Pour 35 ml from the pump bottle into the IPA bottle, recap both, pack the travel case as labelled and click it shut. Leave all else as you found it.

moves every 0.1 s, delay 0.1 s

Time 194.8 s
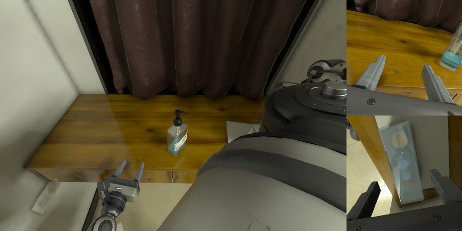C545 R610606342500600500518500598085e614521276 L468633319518517597598500482062e426593209 E452545

hold
hold
hold
hold
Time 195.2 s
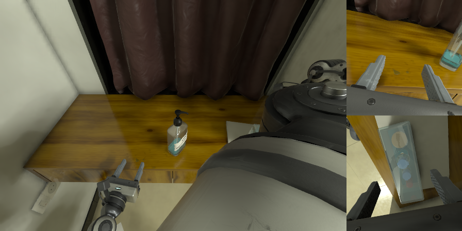C545 R610606342500600500518500598085e614521276 L468633319518517597598500482062e426593209 E452545

hold
hold
hold
hold
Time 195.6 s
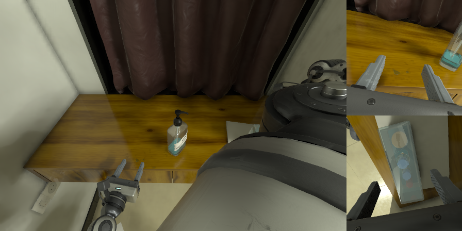C545 R610606342500600500518500598085e614521276 L468633319518517597598500482062e426593209 E452545

hold
hold
hold
hold
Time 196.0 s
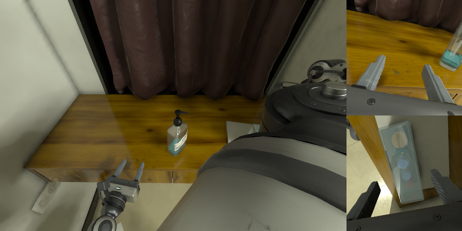C545 R610606342500600500518500598085e614521276 L468633319518517597598500482062e426593209 E452545

hold
hold
hold
hold
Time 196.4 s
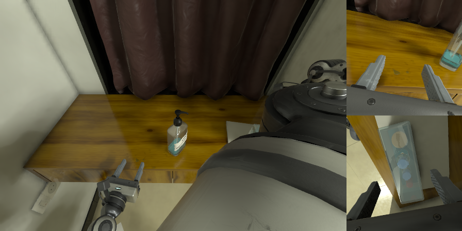C545 R610606342500600500518500598085e614521276 L468633319518517597598500482062e426593209 E452545

hold
hold
hold
hold
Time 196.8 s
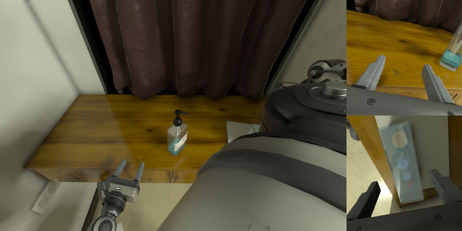C545 R610606342500600500518500598085e614521276 L468633319518517597598500482062e426593209 E452545

hold
hold
hold
hold
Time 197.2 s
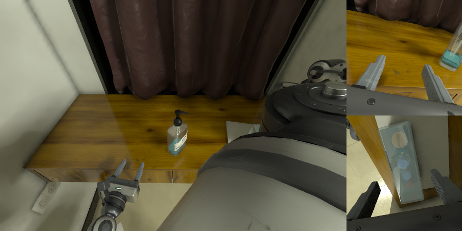C545 R610606342500600500518500598085e614521276 L468633319518517597598500482062e426593209 E452545

hold
hold
hold
hold
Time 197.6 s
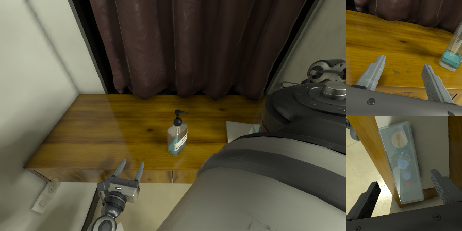C545 R610606342500600500518500598085e614521276 L468633319518517597598500482062e426593209 E452545

hold
hold
hold
hold
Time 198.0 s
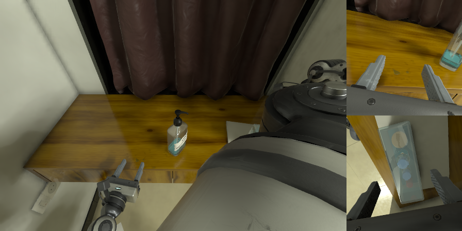C545 R610606342500600500518500598085e614521276 L468633319518517597598500482062e426593209 E452545

done
